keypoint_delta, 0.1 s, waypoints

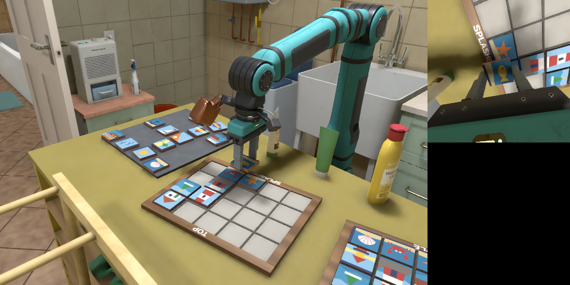R 87 447 745, 0 100 1, -64 0 -77, 54. Camera 507, 0 47 88, 100 -1 0

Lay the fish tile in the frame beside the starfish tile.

R551514443496500494510500502
